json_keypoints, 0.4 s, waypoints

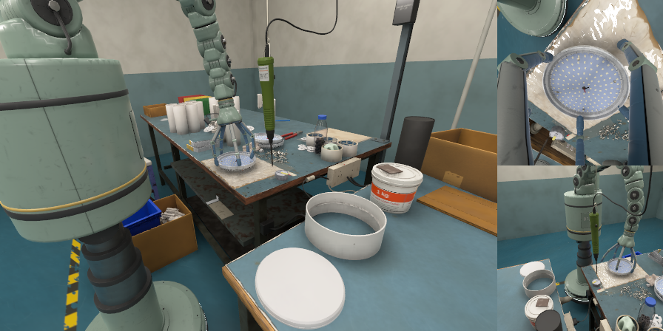R 482 69 37, 4 -21 -98, 99 -13 6, 137, tips 0 -84 191, 102 -33 189, 50 68 190, -32 45 192, -103 -33 189. Camera 77 -652 363, 49 78 -40, 84 -55 -4
{"arm": {"points": [477.5, 94.6, 154.1, 404.2, 79.4, 31.9, 559.2, 59.1, 41.9], "thumb": [0.0, -84.0, 191.1], "index": [102.4, -33.3, 189.0], "middle": [49.7, 68.3, 190.3], "ring": [-32.3, 44.5, 192.3], "little": [-103.0, -33.5, 188.9]}}

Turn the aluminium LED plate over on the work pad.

{"arm": {"points": [476.6, 95.1, 151.3, 412.5, 79.9, 29.4, 549.7, 61.9, 38.2], "thumb": [3.0, -61.7, 192.5], "middle": [21.4, 49.9, 192.4], "ring": [-32.5, 43.9, 192.4], "little": [-103.0, -33.8, 188.8]}}
